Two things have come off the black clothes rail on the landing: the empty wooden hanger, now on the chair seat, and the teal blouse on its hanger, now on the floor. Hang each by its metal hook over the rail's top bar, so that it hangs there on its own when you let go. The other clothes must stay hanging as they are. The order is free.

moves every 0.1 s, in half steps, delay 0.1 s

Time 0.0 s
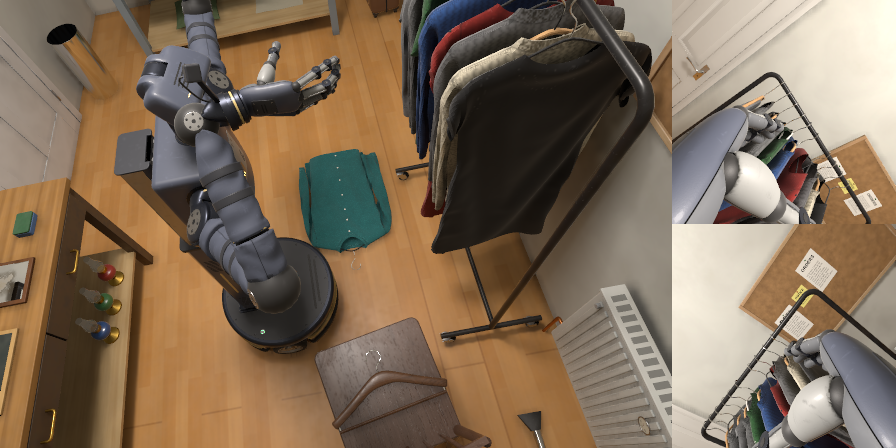C562 R472632408546499589589503454096t515488623i521606624m504606625r487607622l472604602e452682320 L438632547578497438438490422096t515512623i521394624m504394625r487393622l472396602e367710565

hold
Lm500502500
Li498500500m500519499r500511501l500502501
Li496500500m500544485r500542494l502524507
Li495500500m502556462r502564467l506554496
Lm502543456r503553448l507562468
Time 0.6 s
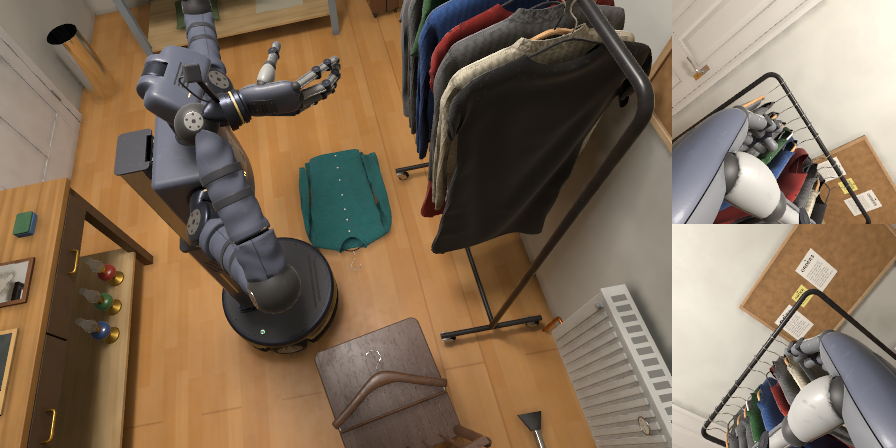C562 R472632408546499589589503454096t515488623i521606624m504606625r487607622l472604602e452682320 L438632547578497438438490422081t515512623i518394624m504437611r488435615l474421609e367710565

Li498500500m502519468r502524454l504539454
Lm501505486r501504475l502513462
Lm500501494l500499484
Lm500500495r500500498l501500495
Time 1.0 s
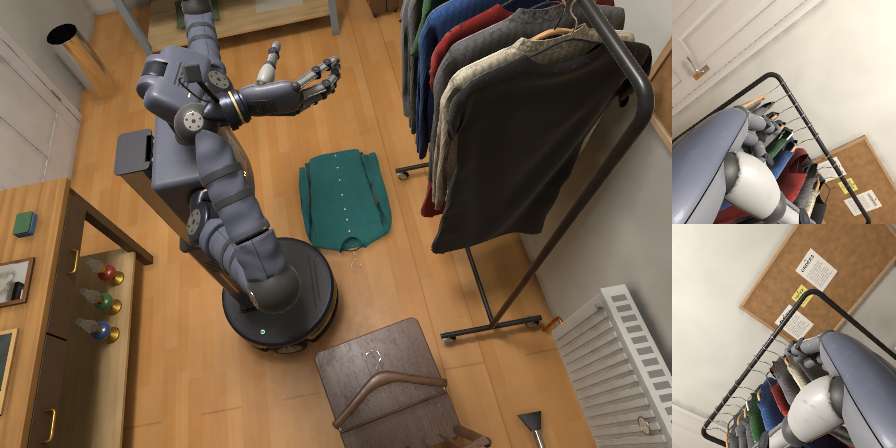C562 R472632408546499589589503454096t515488623i521606624m504606625r487607622l472604602e452682320 L438632547578497438438490422071t515512623i516395624m506457578r490460568l478461562e367710565

Rm500498500 Lr500500498
Ri498500500m500481499r500489501l500498501 Ll500500498
Ri496500500m500456485r500458494l502476507 Ll500500499
Ri495500500m502444462r502436467l506446496
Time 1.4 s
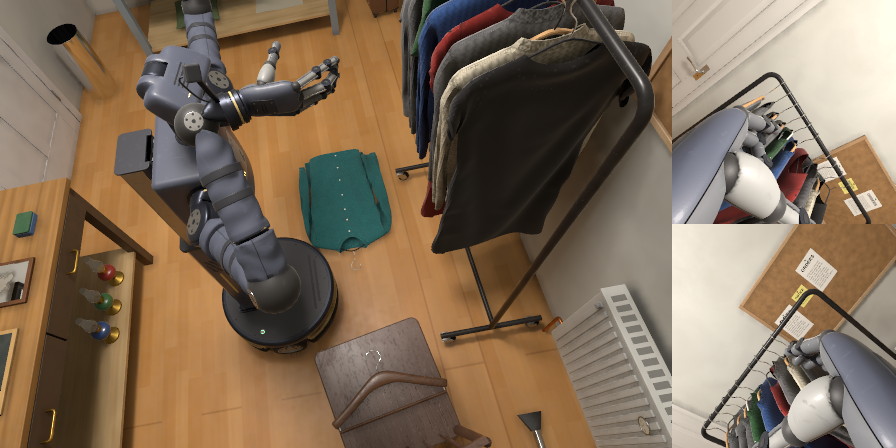C562 R472632408546499589589503454093t515488623i519606624m504586623r487592623l472599605e452682320 L438632547578497438438490422072t515512623i516395624m506456574r490460566l478461560e367710565

Rm502457456r503448447l507438468
Ri498500500m502481468r502476454l504461454
Rm501495486r501496475l502487462
Rm500499493r500500493l500501484
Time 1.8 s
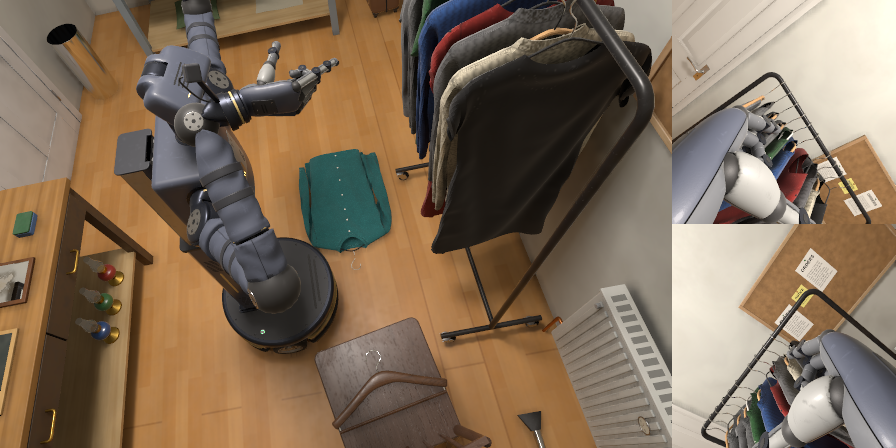C562 R472632408546499589589503454072t515488623i516605624m506544579r490540570l478539566e452682320 L438632547578497438438490422072t515512623i516395624m506456574r490460566l478461560e367710565

Rt500501500i499499500m500500495r500500496l501500495 Lt500499500i500501500
Rt500509501i499491501l501500497 L512516497502502504500t500491501i499509501
Rt500512501i500489501r500500499 L529542492507504512500t500489501i499511501
Rt500514500i500485497l500500499 L547564486511504519500t500486500i500515497
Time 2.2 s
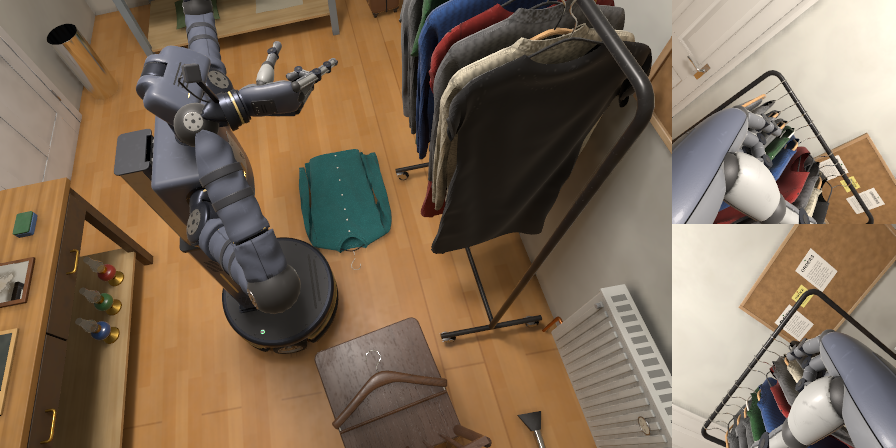C562 R472632408546499589589503454060t515495624i515597625m506544574r490540566l479539560e452682320 L441636546577501437437490423060t515505624i515403625m506456574r490460566l478461560e369712566

Rt500512494i500487490 L557576484516506521500t500488494i500514490
Rt500513487i501485483 L559584484516508523500t500487488i501515483
Rt500512484i501490486 L559584484516508523500t501488484i501510486
Rt500505491i501497493 L557586482516508523500t500495491i501503493
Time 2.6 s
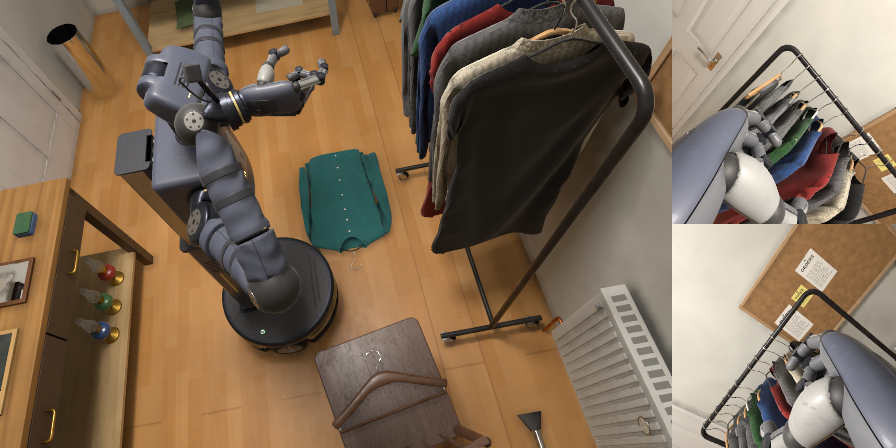C562 R472632408546499589589503454034t516512613i516578610m506544574r490540566l479539560e452682320 L454654542572521434435488425034t516488614i516422610m506456574r490460566l478461560e374717567

Rt500504495i499501500 L551588480516508523500t500496495i500499500
Rt500504499i500497500m500500499r500500499l500500499 L547590480514508523500t500494497i501504498m500500499r500499499l500500499
Rt500503497i500498499m501500500r500501500l501500500 L541592479514510523500t500497497i500502499m501500500r500499500
Rt500503500i501495498m500500499r500500499l500500499 L536594477516512521500t500496500i501505498m500500499r500500499
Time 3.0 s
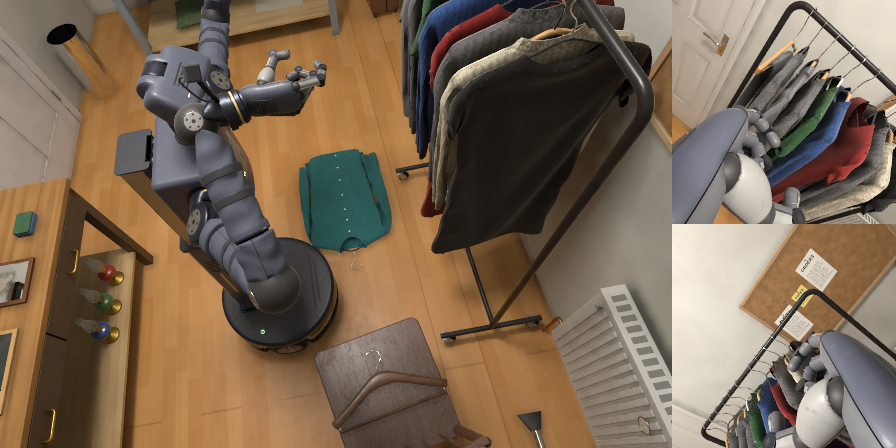C562 R472632408546499589589503454028t516517608i516576608m506544574r490540566l478539559e452682320 L464675538563540433433484428026t516482607i517425607m506456574r490460566l478461559e379722568

Rt501510497i502490496m500500497r500500497l501501498 L532598478516512521500t500501499i499499500m500500501r500500501l501500500
Rt500499499i500501500m500500501r500500501l500500501 L528598478514514521500
Rm500500501r500500501l500500501 L526598476514514521500
L522598474513514519500
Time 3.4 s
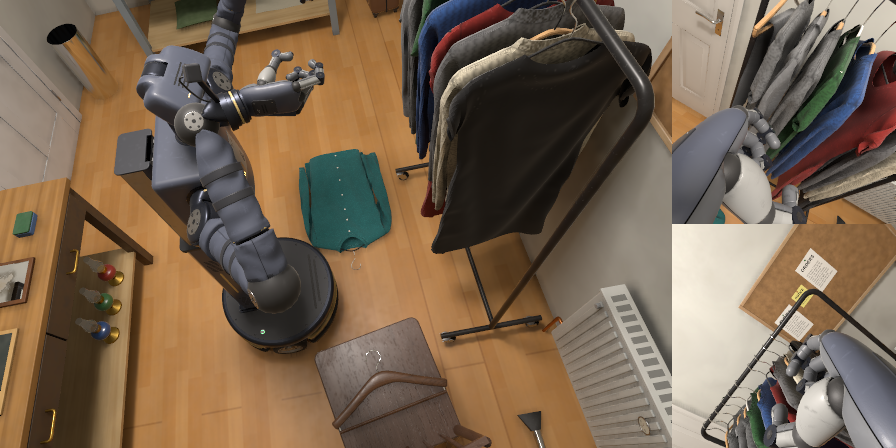C562 R472632408546499589589503454025t516519606i517574607m506544574r490540566l479539559e452682320 L470697533548556432428481433027t516483607i516424607m506456575r490460566l479461559e385731567

L516598473513516519500
L512600473513516519500e504538494
L508602473511516517500e503540490
L504600472511518515500
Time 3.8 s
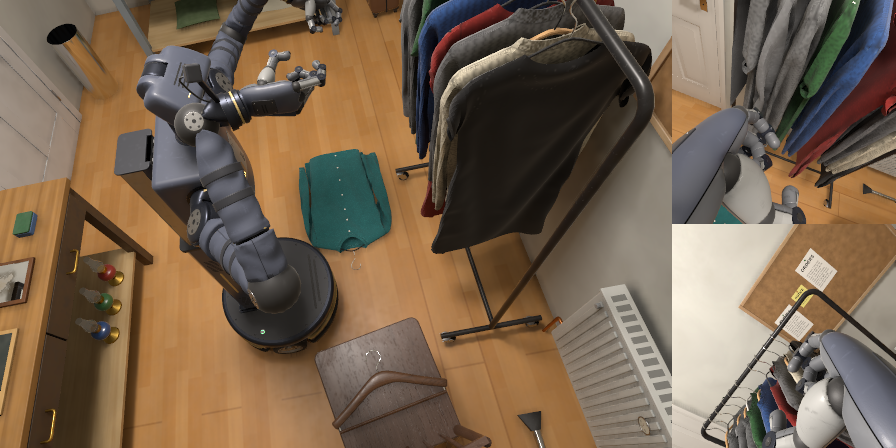C562 R472632408546499589589503454028t516517607i516576608m506544574r490540566l478539560e452682320 L473720527531567433423476440028t516483607i516424607m506456575r490460566l479461559e386741565

L502600470511518515500
L500600470509518513500
L496600470509518511500
L494600468509518511500
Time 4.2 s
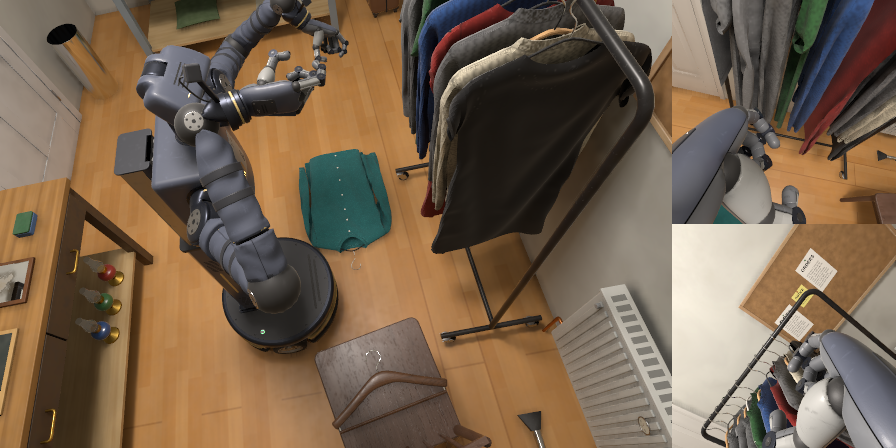C562 R472632408546499589589503454028t516517607i516576608m506544574r490540566l478539560e452682320 L472742521515574435418472450028t516483607i516424607m506456575r490460566l479461559e386751562

L494600468509518509500
L494602468507518508500
L494602470506516506500
L494602472506514504500
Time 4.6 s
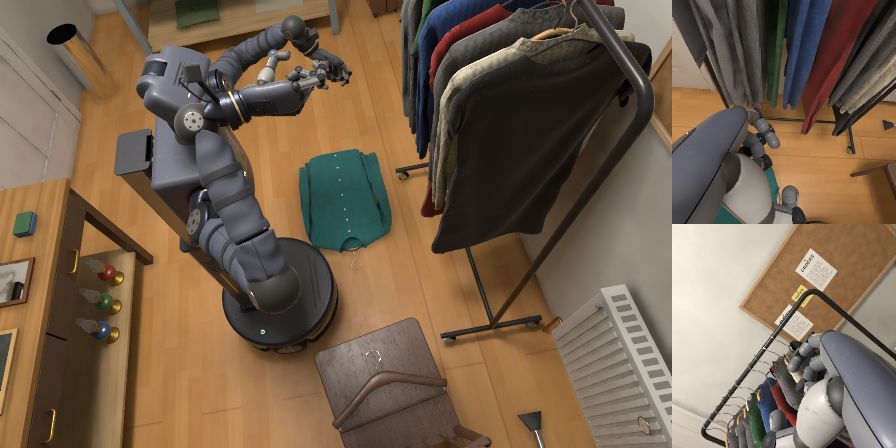C562 R472632408546499589589503454028t516517607i516576608m506544574r490540566l478539560e452682320 L470765514502578438414470459028t516483607i516424607m506456575r490460566l479461559e382761558

L496602474506514500500
L498604478508510497500
L501604482510506495500
L505604486510506495500
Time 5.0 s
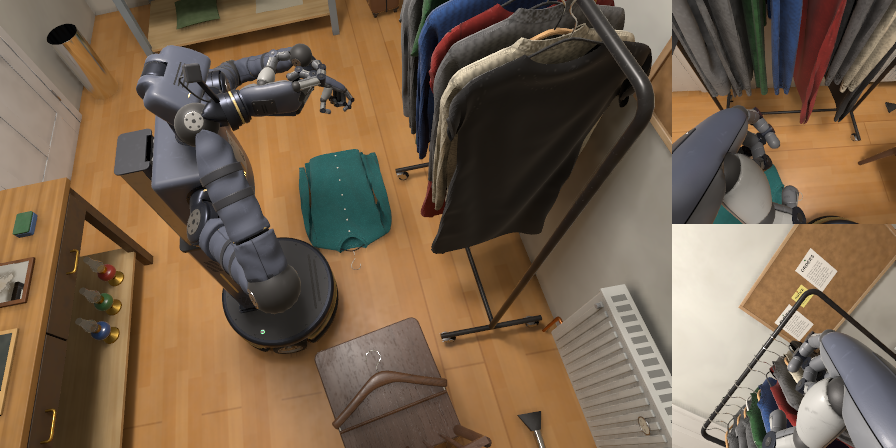C562 R472632408546499589589503454028t516517607i516576608m506544574r490540566l478539560e452682320 L470788509498582442410473465028t516483607i516424607m506456575r490460566l479461559e376769551

L507604489512504495500
L508604495514500493500
L506606498516500493500
L504606498518500493500
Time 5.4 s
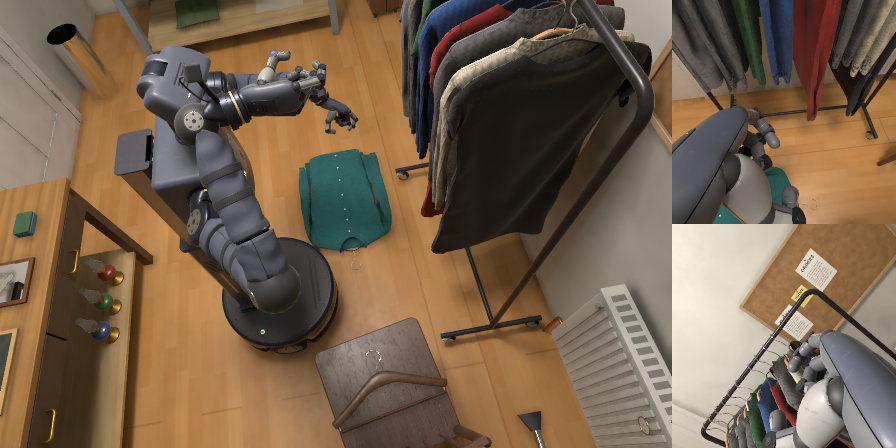C562 R472632408546499589589503454028t516517607i516576608m506544574r490540566l478539560e452682320 L471811508500587450409480465028t516483607i516424607m506456575r490460566l479461559e371777544

L502604498520500495500
L500604494524502494500
L495604490526504496500
L491604485526506496500
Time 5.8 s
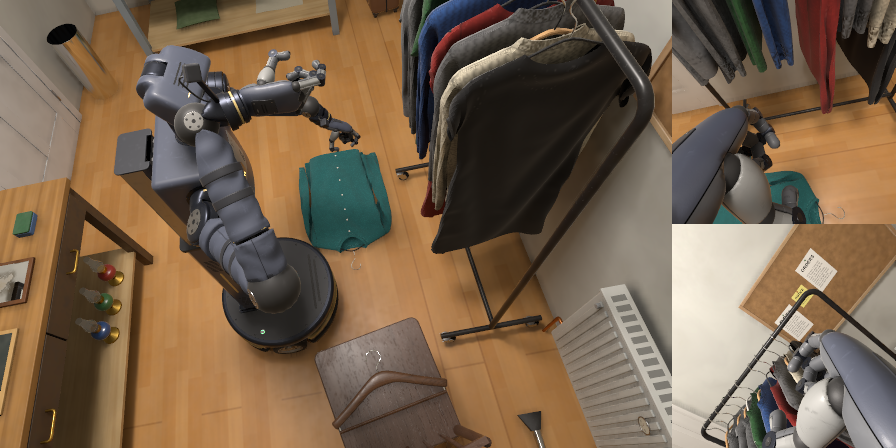C562 R472632408546499589589503454028t516517607i516576608m506544574r490540566l478539560e452682320 L471835507502594465407489464028t516483607i516424607m506456575r490460566l479461559e369784536

L487602481528508498500
L482600471528512498500
L479596461528516498500
L479586457528516500500
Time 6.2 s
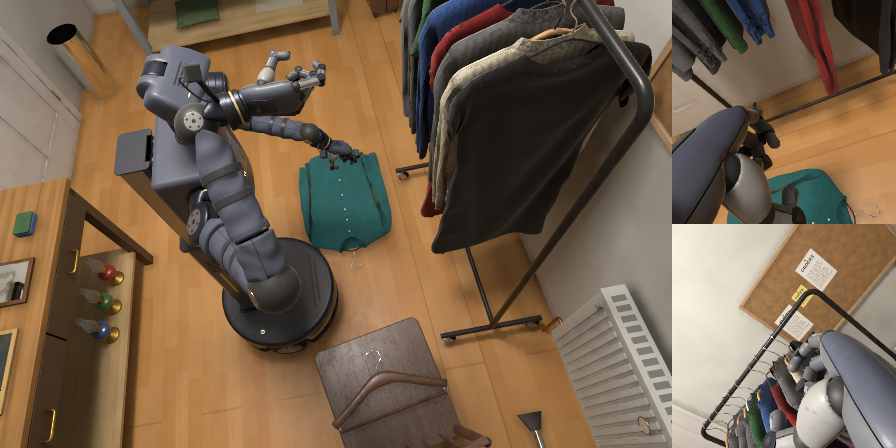C562 R472632408546499589589503454028t516517607i516576608m506544574r490540566l478539560e452682320 L468857502501599485404497472028t516483607i516424607m506456575r490460566l479461559e368792524

L481572457524516500500
L483558459520516501500
L483548465516514501500
L488532477510510499500
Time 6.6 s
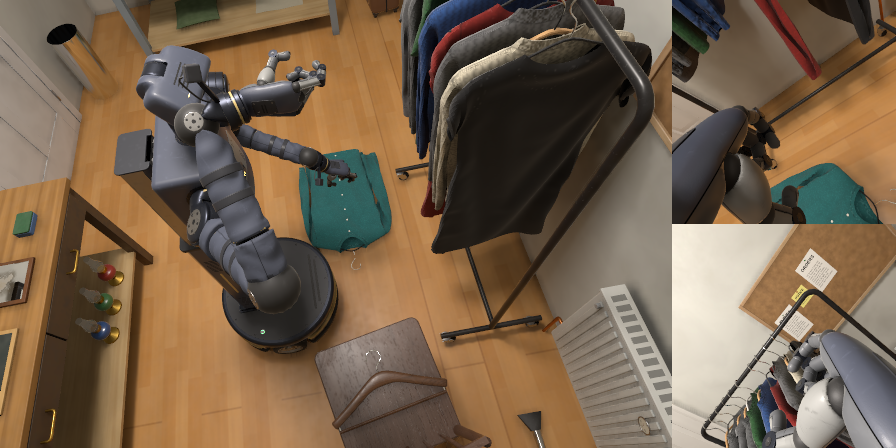C562 R472632408546499589589503454028t516517607i516576608m506544574r490540566l478539560e452682320 L464871494499600501401499483028t516483607i516424607m506456575r490460566l479461559e368796514

hold
hold
hold
hold
hold
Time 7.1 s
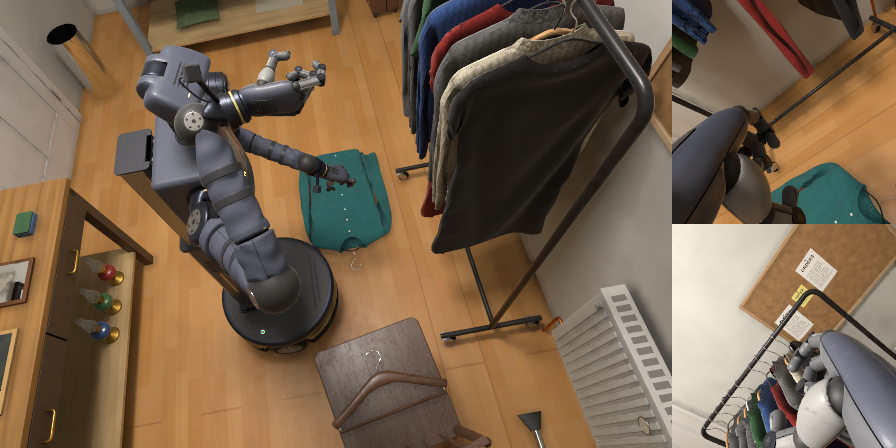C562 R472632408546499589589503454028t516517607i516576608m506544574r490540566l478539560e452682320 L463872493500600503401500485028t516483607i516424607m506456575r490460566l479461559e367797513

L500500502
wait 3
R500502500 L500502500
R500508500e500510500 L500508500e502510502
R500518500e500518500 L500518500e500520502
R500526500e500526502 L500526500e500528502
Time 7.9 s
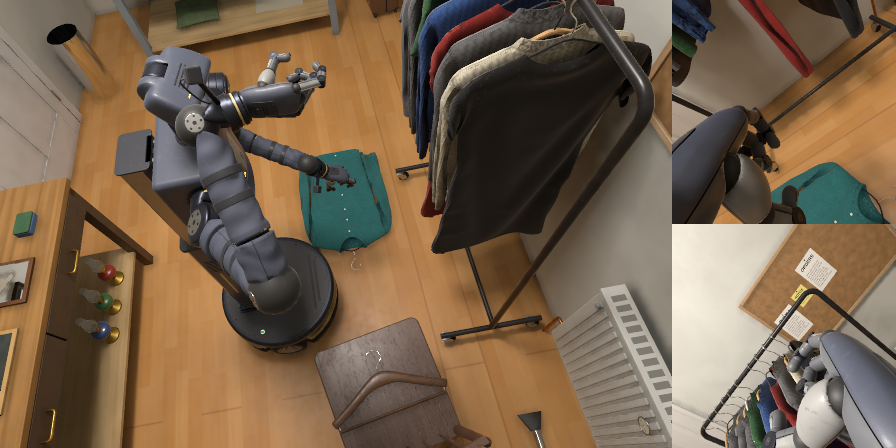C562 R472633408546499589589503454028t516517607i516576608m506544574r490540566l478539560e452683320 L463874493500600503401500485028t516483607i516424607m506456575r490460566l479461559e367797513

R500532500e500534502 L500532500e500534500
R500540500e500540500 L500540500e500540500
R500548500e500544498 L500548500e502542498
R500552500e500546496 L500552500e504542496
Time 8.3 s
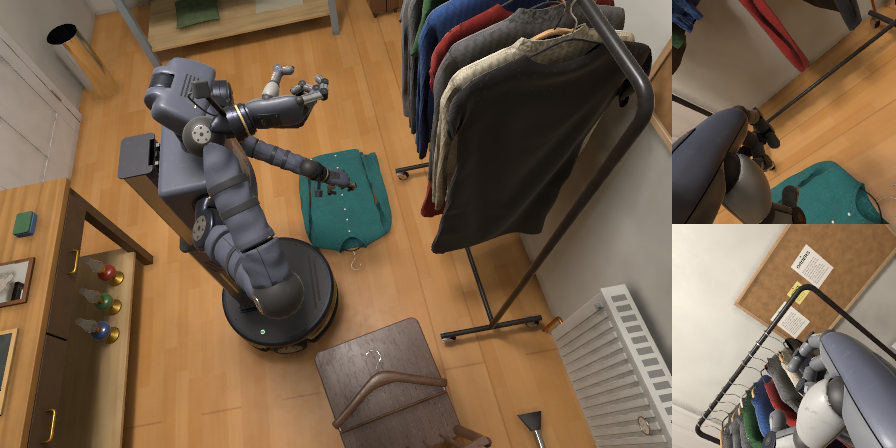C562 R472643408546499589589503454028t516517607i516576608m506544574r490540566l478539560e452693320 L463883493500600502401500485028t516483607i516424607m506456575r490460566l479461559e368807513

R500546500e500542498 L500546500e502542496
R498540500e500540500 L500540500e500540500
R498538500e500540500 L500538500e500540500
R498540500e500540500 L500540500e500540500
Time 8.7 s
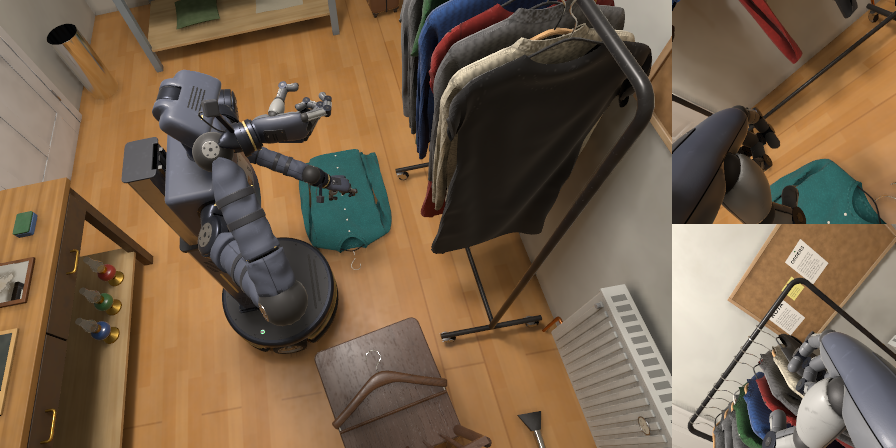C562 R472653408546499589589503454028t516517607i516576608m506544574r490540566l478539560e452702320 L463893493500600503401500485028t516483607i516424607m506456575r490460566l479461559e368816512

R500538500e500540500 L500538500e500540500
R502540500e500540500 L500540500e500540500
R500538500e500540500 L500540500e500540500
R500538500e500538502 L500538500e500540500
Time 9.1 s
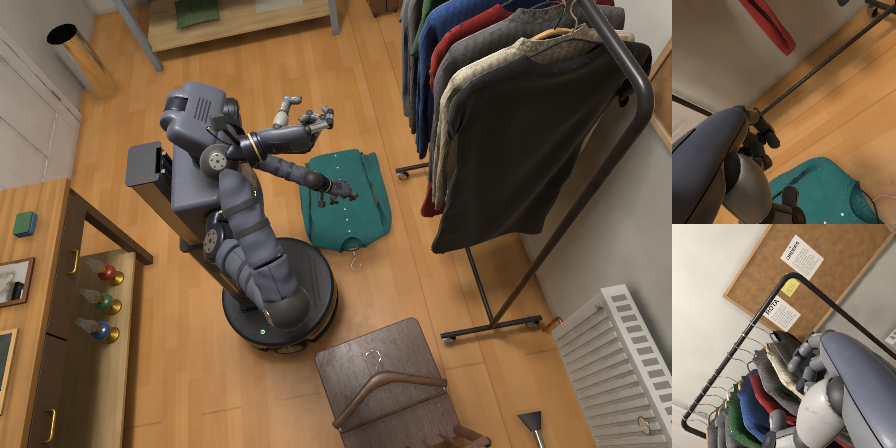C562 R472661408546499589589503454028t516517607i516576608m506544574r490540566l478539560e452711320 L463902493500600503401500485028t516483607i516424607m506456575r490460566l479461559e368825512

R498540500e500540500 L500540500e500540500
R500540500e500540500 L500540500e500540500
R500538500e500540500 L500538500e500540500
R500540500e500540500 L500540500e500540500
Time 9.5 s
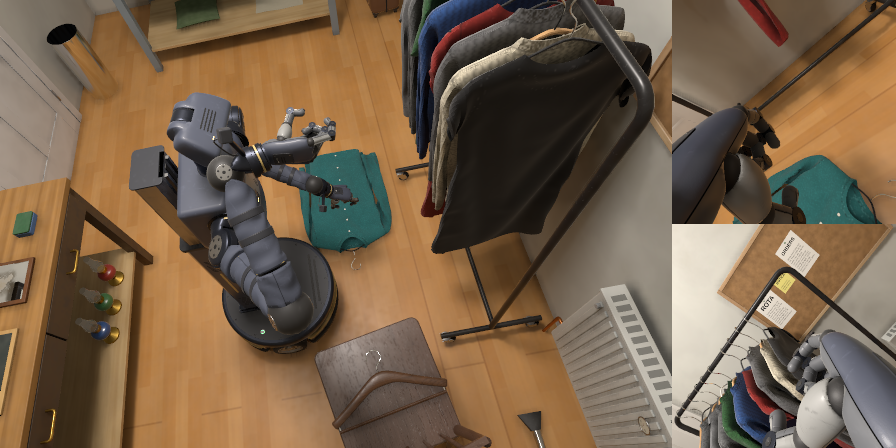C562 R472670408546499589589503454028t516517607i516576608m506544574r490540566l478539560e452720320 L463911493500600502401500485028t516483607i516424607m506456575r490460566l479461559e368834512

R500540502e500540500 L500540500e500540500
R500542500e500540500 L500540500e500540500
R500538500e500540500 L500538500e500540500
R500538500e500540500 L500540500e500540500
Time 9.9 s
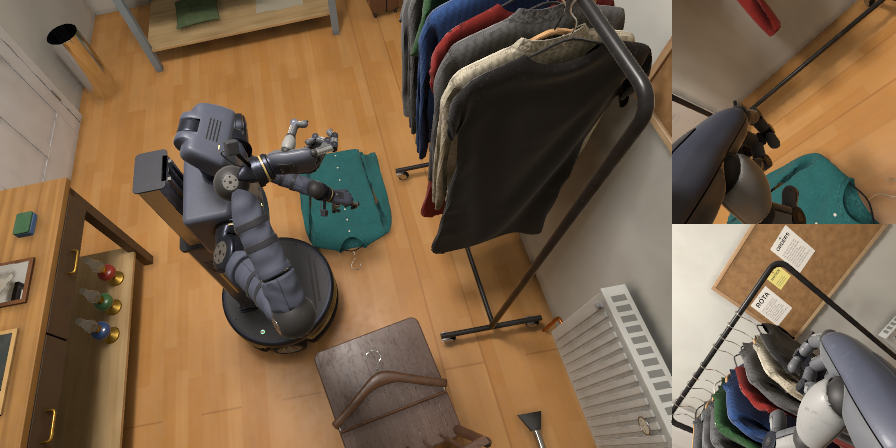C562 R472679408546499589589503454028t516517607i516576608m506544574r490540566l478539560e452729320 L463920493500600502401500485028t516483607i516424607m506456575r490460566l479461559e368842512

R500540500e500540500 L500540500e500540500
R498540500e500540500 L500540500e500540500
R500538500e500540500 L500538500e500540500
R500538500e500540500 L500538500e500540500
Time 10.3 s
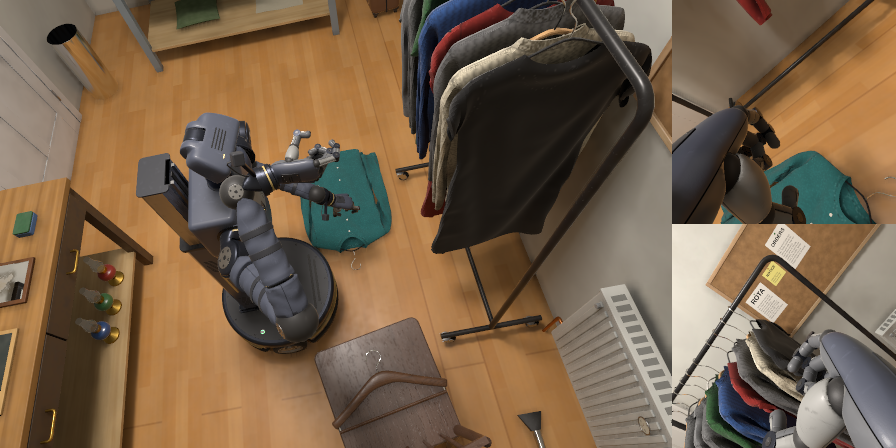C562 R472687408546499589589503454028t516517607i516576608m506544574r490540566l478539560e452735320 L463927493500600502401500485028t516483607i516424607m506456575r490460566l479461559e368849512

R500540500e500540500 L500540500e500540500
R500540500e500540500 L500540500e500540500
R500540500e500540500 L500538500e500540500
R500536500e500538502 L500536500e500540502
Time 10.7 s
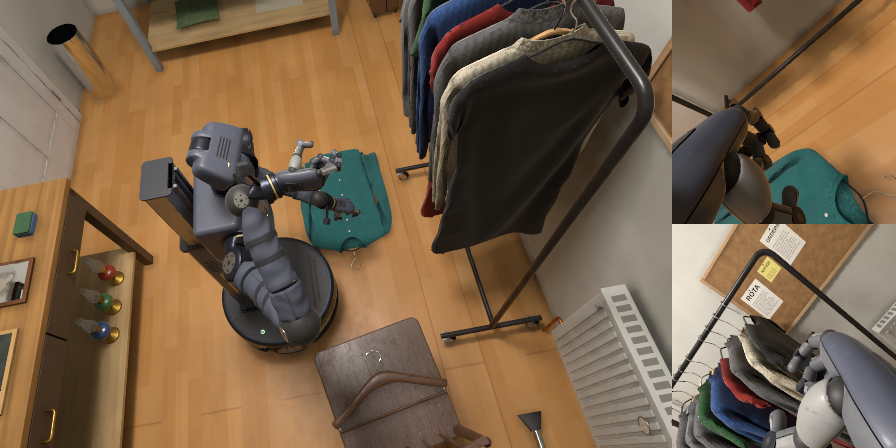C562 R472696408546499589589503454028t516517607i516576608m506544574r490540566l478539560e452746320 L463937493500600502401500485028t516483607i516424607m506456575r490460566l479461559e368860512

R500530500e500536504 L498532500e498540504
R498524500e500528504 L500524500e498532504
R498516502e500516502 L500514502e500518502
R500506500 Le500506500
